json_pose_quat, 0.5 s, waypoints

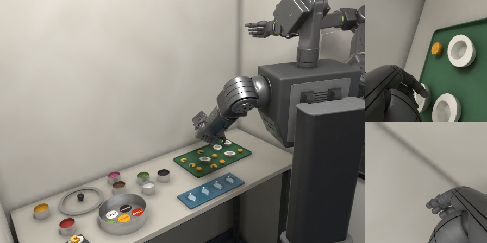R 503 16 655, 51 86 -2, 83 -50 -25, 81, tips 13 -10 103, 18 89 104, 3 90 105, -11 90 102, -24 88 86. L 616 131 50, 36 0 -93, 1 100 0, 34, tips 13 -7 105, 13 -71 106, 5 -36 63, -8 -34 55, -18 -33 50. Base. Camera -883 573 871, 90 -16 -40, -20 -98 -6
{"right": {"position": [0.503, 0.016, 0.655], "rotation": [0.420, -0.661, -0.270, -0.560], "gripper": 0.081, "thumb": [0.013, -0.010, 0.103], "index": [0.018, 0.089, 0.104], "middle": [0.003, 0.090, 0.105], "ring": [-0.011, 0.090, 0.102], "little": [-0.024, 0.088, 0.086]}, "left": {"position": [0.616, 0.131, 0.050], "rotation": [0.183, 0.005, 0.983, 0.000], "gripper": 0.034, "thumb": [0.013, -0.007, 0.105], "index": [0.013, -0.071, 0.106], "middle": [0.005, -0.036, 0.063], "ring": [-0.008, -0.034, 0.055], "little": [-0.018, -0.033, 0.050]}, "base": [0.000, 0.000, 0.000]}

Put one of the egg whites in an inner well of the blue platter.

{"right": {"position": [0.503, 0.017, 0.655]}, "left": {"position": [0.618, 0.129, 0.026], "gripper": 0.027, "thumb": [0.013, -0.012, 0.105], "index": [0.013, -0.068, 0.106], "middle": [0.005, -0.037, 0.062], "little": [-0.017, -0.033, 0.050]}}
